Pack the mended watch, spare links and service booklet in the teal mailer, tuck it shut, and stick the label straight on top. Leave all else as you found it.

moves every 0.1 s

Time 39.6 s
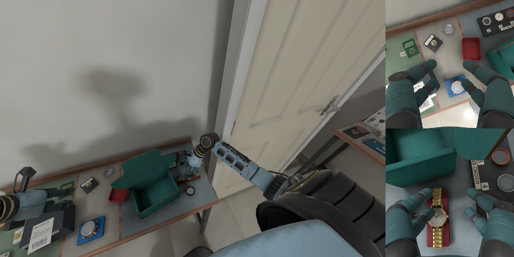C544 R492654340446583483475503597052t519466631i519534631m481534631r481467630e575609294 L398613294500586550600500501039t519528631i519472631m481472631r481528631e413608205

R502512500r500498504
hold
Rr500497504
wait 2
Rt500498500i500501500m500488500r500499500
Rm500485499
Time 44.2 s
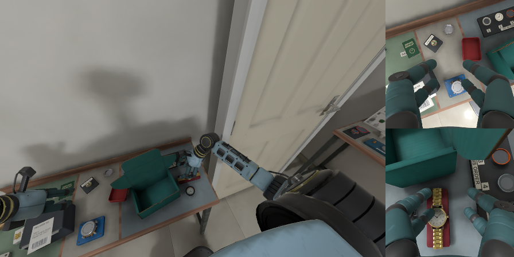C544 R492654339446583483475503597055t519464631i519535631m481530632r481467629e575609294 L398613294500586550600500501039t519528631i519472631m481472631r481528631e413608205

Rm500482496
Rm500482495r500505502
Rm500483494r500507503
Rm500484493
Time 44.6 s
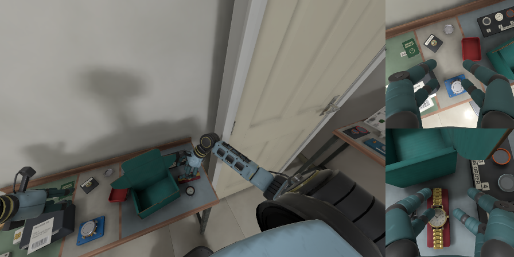C544 R492654339446583483475503597055t519464631i519535631m481510627r481467629e575609294 L398613294500586550600500501039t519528631i519472631m481472631r481528631e413608205

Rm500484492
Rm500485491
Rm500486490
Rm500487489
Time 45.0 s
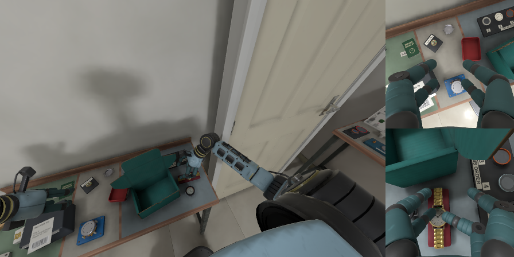C544 R492654339446583483475503597055t519464631i519535631m481495619r481469630e575609294 L398613294500586550600500501039t519528631i519472631m481472631r481528631e413608206

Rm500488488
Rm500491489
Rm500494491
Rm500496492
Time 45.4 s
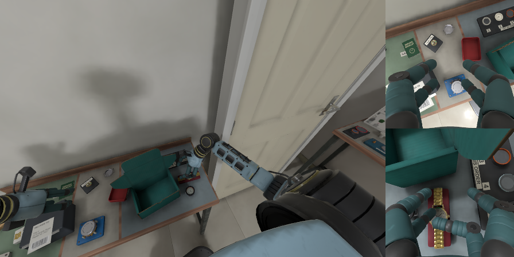C544 R492654339446583483475503597055t519464631i519535631m481481605r481468630e575609294 L398613294500586550600500501039t519528631i519472631m481472631r481528631e413608206

Rm500498493
R502510502m500498493
R502506502m500499493
R502500502m500499493
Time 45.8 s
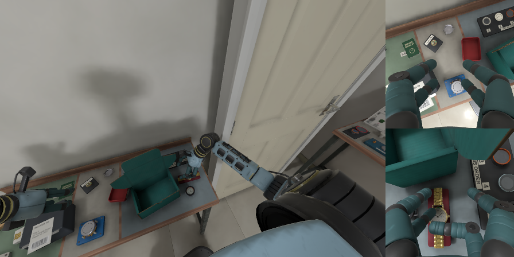C544 R492654339446583483475503597055t519464631i519535631m481479597r481468630e575609294 L398613294500586550600500501039t519528631i519472631m481472631r481528631e413608205

R501493501m500500494
R501485501m500500494
R501477500m500500494r500506501
R501475498m500500494r500503501
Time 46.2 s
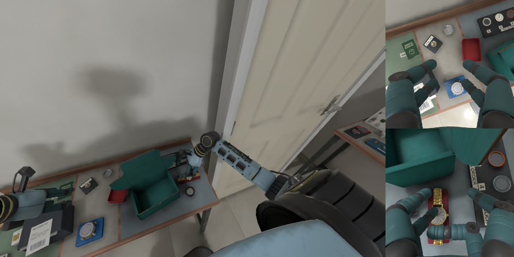C545 R492652338446583485475501597055t519464631i519535631m481478591r481472632e576608292 L397613293500587550600500501039t519528631i519472631m481472631r481528631e413608204

R501479497m500500494
R500487498
hold
hold
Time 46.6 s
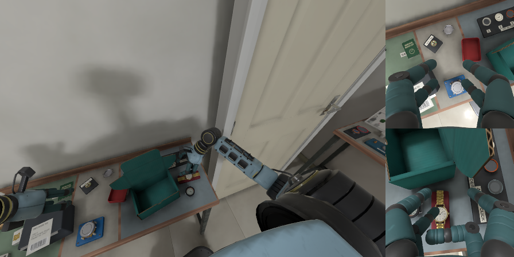C544 R492645338446583485474500597055t519464631i519535631m481479585r481474633e577608293 L397613293500587550600500501039t519528631i519472631m481472631r481528631e413608204

R501499500
hold
hold
R501490499m500512524r500490498
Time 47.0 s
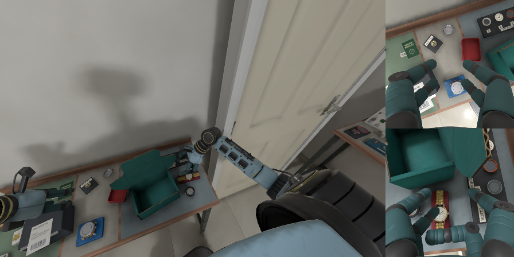C544 R493645338446583485474500597055t519464631i519535631m481479585r481474633e577608293 L398613293500587550600500501039t519528631i519472631m481472631r481528631e413608204

R501482498500502500500t500488500i500513500m500566547r500478499
R506478492500513500500t500476500i500524500m500574545r500467499
R511482484499525499500t500471499i500532498m500576525r500464497e516504473
R516490477499535498500t500479498m500551502r500474497e520507457
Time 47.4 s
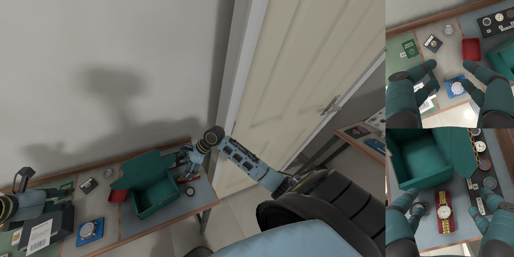C545 R495639336445583493489501599104t519439631i519559631m481549634r481441632e580607290 L398613293500587550600500501039t519528631i519472631m481472631r481528631e413608203

R517498474498541498500t500488498m500528496
R517504476498543497500
R514507480498544498500
R511509487498544497500
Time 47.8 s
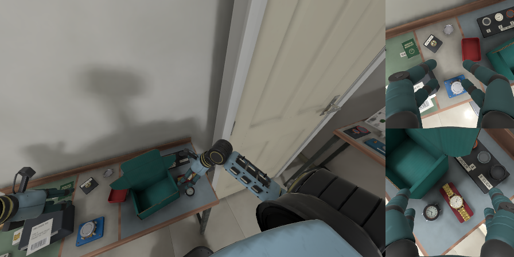C544 R499640330450585517535502594112t519431630i519569630m481568630r481431630e584610275 L397613293500587550600500501039t519528631i519472631m481472631r481528631e413608204

R507509494498544497500
R502510501498544497500
R497510508499544497500
R493510516499544497500
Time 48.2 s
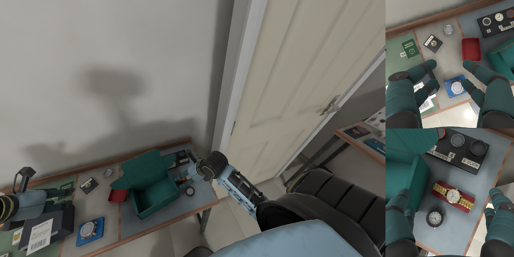C544 R500644331465587535574502567112t519431630i519569629m481569630r481431630e577614263 L397613293499587550600500501039t519528631i519472631m481472631r481528631e413608204

R490510520499543497500
R490509519499537497500
R491507516499529498500
R494504510499518499500
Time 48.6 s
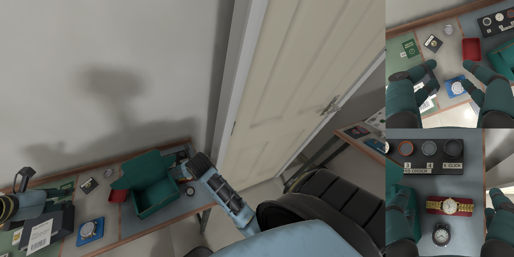C544 R498647337484588544594501533112t519431630i519569629m481569630r481431630e561618260 L398613293500587550600500501039t519528631i519472631m481472631r481528631e413608204

R497501505500509499500
hold
hold
hold
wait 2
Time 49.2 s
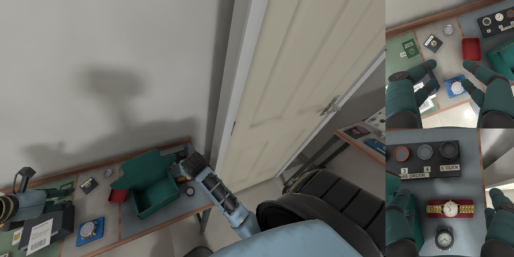C544 R498647338487588545596500529112t519431630i519569629m481569630r481431630e557619261 L397613293500587550600500501039t519528631i519472631m481472631r481528631e413608204

hold
R502501500
hold
hold
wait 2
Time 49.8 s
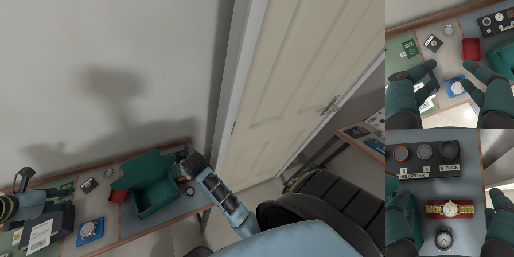C544 R498647338487588545596500529112t519431630i519569629m481569630r481431630e557619261 L397613293500587550600500501039t519528631i519472631m481472631r481528631e413608204

R501507499e504500502
R501515499
R501524500
R502528500
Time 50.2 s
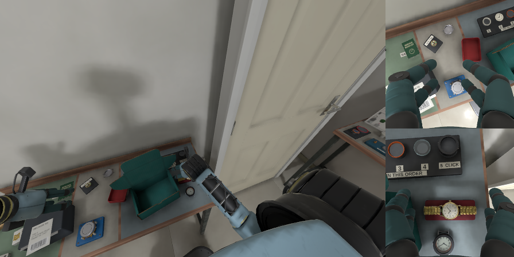C544 R498652338487588545596500529112t519431630i519569629m481569630r481431630e558619261 L397613293500587550600500501039t519528631i519472631m481472631r481528631e413608204

R502525500
R501519499
R501511499
R501506499
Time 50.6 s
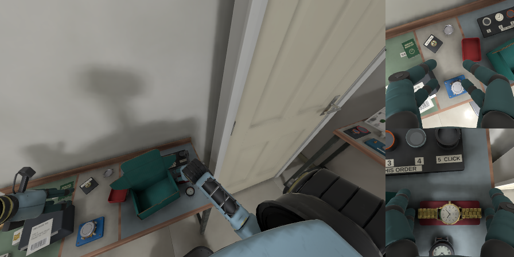C544 R498658338487588545596500529112t519431630i519569629m481569630r481431630e559618260 L397613293500587550600500501039t519528631i519472631m481472631r481528631e413608204

hold
hold
hold
Rt500509501i500494501m500494501r500506501
Rt500510501m500492502r500508502
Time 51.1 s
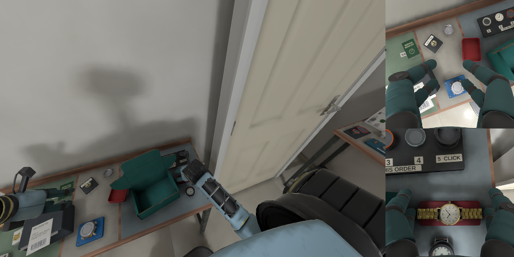C544 R498658338487588545596500529112t519436631i519566630m481566630r481434630e559618260 L397613293500587550600500501039t519528631i519472631m481472631r481528631e413608204

Ri500494501m500481505r500519505
Ri500494501m500481505r500519505
Rm500481504r500506500
Rm500481504r500516503
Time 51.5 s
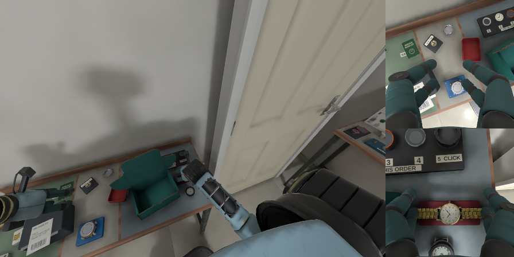C544 R498658338487588545596500529102t519441631i519560631m481561632r481436630e559618260 L397613293500587550600500501039t519528631i519472631m481472631r481528631e413608204

Rr500517504
Rm500484503r500520505
hold
Rr500519504
Rr500518504
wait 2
Rm500504500r500493498
Rm500502501
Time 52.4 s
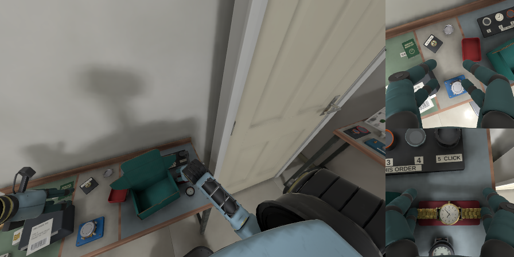C544 R498658338487588545596500529102t519441631i519559631m481561632r481436631e559618260 L397613293500587550600500501039t519528631i519472631m481472631r481528631e413608204

Rm500501501r500492498
Rm500503499
Rm500505498r500501500
hold
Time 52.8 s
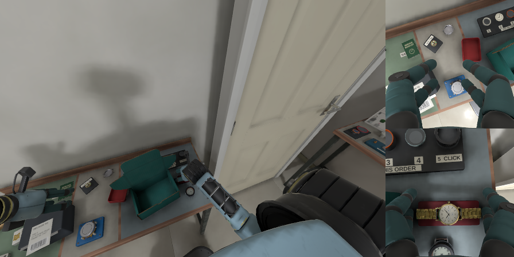C544 R498658338487588545596500529102t519441631i519559631m481565632r481429629e559618260 L397613293500587550600500501039t519528631i519472631m481472631r481528631e413608204

hold
Rr500501501
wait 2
R501501499
hold
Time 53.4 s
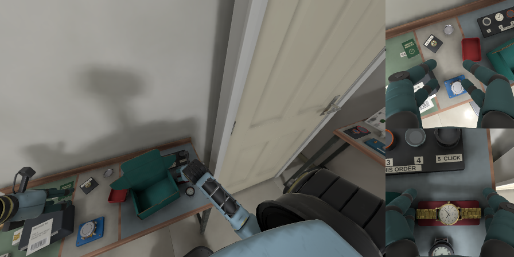C544 R498658338487588545596500529102t519441631i519559631m481568630r481431630e559618260 L397613293500587550600500501039t519528631i519472631m481472631r481528631e413608204

R501502499
hold
hold
hold
Rm500497500r500504500
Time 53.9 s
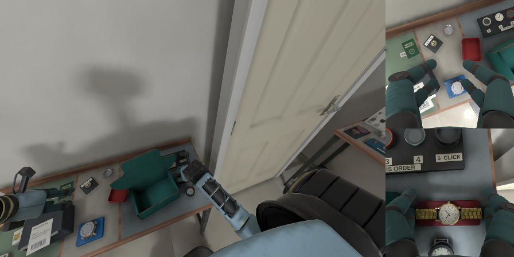C544 R498659338487588545596500529102t519441631i519559631m481568630r481432630e559618260 L397613293500587550600500501039t519528631i519472631m481472631r481528631e413608204

Rm500496501r500506501
Rm500481506r500519506
R501499500m500481505r500500501
Rm500481505r500504500
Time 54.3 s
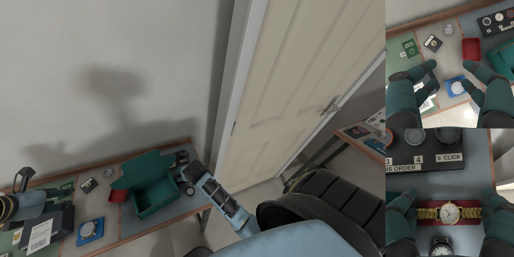C544 R498659338487588545596500529102t519441631i519559631m481562633r481434631e559618260 L397613293500587550600500501039t519528631i519472631m481472631r481528631e413608204

Rm500480504
Rm500480504r500506501
hold
Rm500480503r500505501
Rm500481503
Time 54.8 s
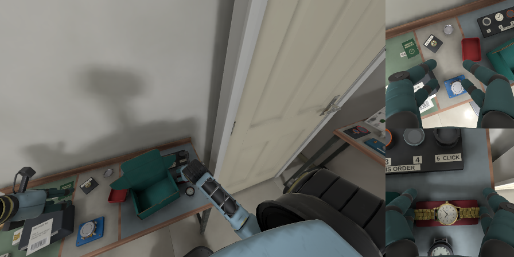C544 R498658338487588545596499529102t519441631i519559631m481558634r481432629e559619260 L397613293500587550600500501039t519528631i519472631m481472631r481528631e413608204

hold
Rm500483503r500507502
hold
Rr500507502
R499500500
R500493499r500507501
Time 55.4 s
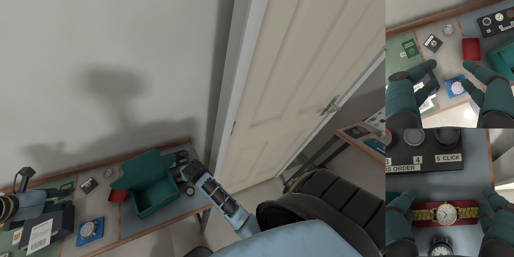C544 R498658338488588545596499529102t519441631i519559631m481557634r481430627e559619260 L397613293500587550600500501039t519528631i519472631m481472631r481528631e413608204

R500483499
R501466496m500486502r500509502
R502450491500499501500r500511504e499500503
R503440477501496501500r500512504e503500498
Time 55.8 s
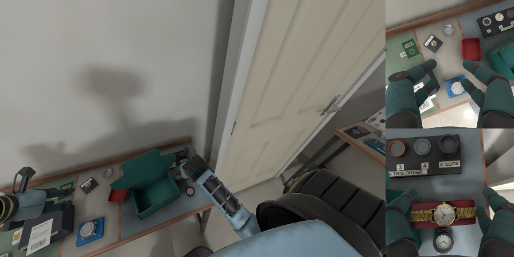C544 R498648337486588545596500529102t519441631i519559631m481553635r481428625e559619260 L398613293500587550600500501039t519528631i519472631m481472631r481528631e413608204

R500439464502494501500m499487502e505499494
R482451456502491501500e497500493
R460466457503489501500e484501497
R438485466503488502500e470502504
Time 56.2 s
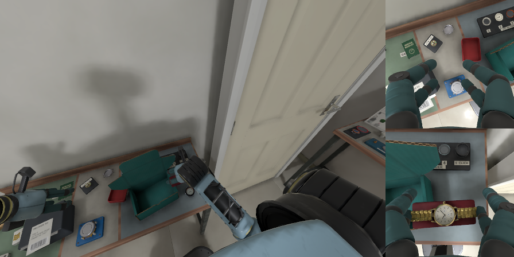C544 R491633325481587546592500538102t519441631i519559631m481554635r481428625e558618258 L397613293499587550600500501039t519528631i519472631m481472631r481528631e413608204

R426499475503489502500e461501509
R424508483503490502500
R429511487502491502500
R443509490502492502500
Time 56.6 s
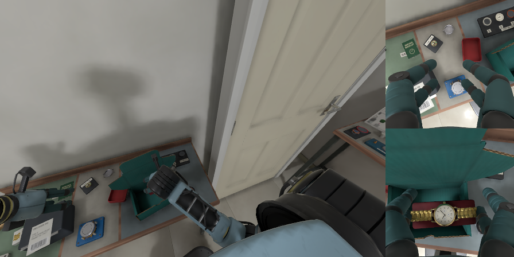C544 R469635319475585546588500547102t519441631i519559631m481554635r481428625e546619261 L398614293500587550600500501039t519528631i519472631m481472631r481528631e414608204

R458507492
R476504495501496501500
R488501497
hold
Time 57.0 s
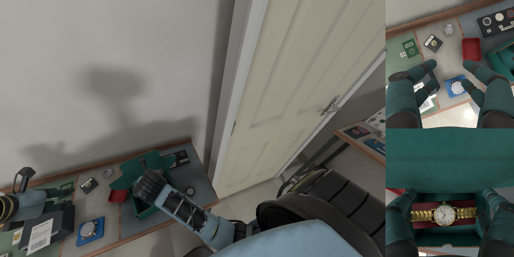C544 R460637318473584546586500551102t519441631i519559631m481554635r481428625e540618262 L398613293500587550600500501039t519528631i519472631m481472631r481528631e414608204

hold
hold
hold
R500509499500501501500
R499520498
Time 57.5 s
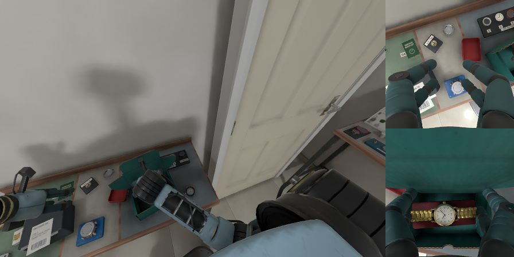C544 R459638317472584546586500551102t519441631i519559631m481554635r481428625e540618262 L398613293500587550600500501039t519528631i519472631m481472631r481528631e413608204

R499536498e509502498
R500546498e511502499
R501545498e510502500
R501538499e507501500
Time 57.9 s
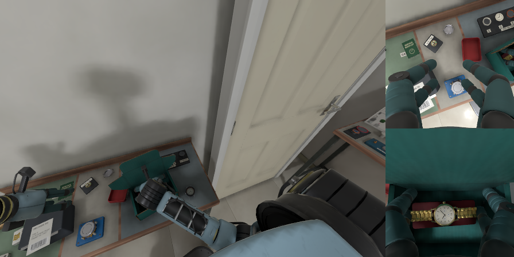C544 R459651317473584546586500550102t519441631i519559631m481554635r481428625e543618261 L398613293500587550600500501039t519528631i519472631m481472631r481528631e413608204

R501528499e505501500
R501520500e503500501
R501512500e501500501
Re500500501
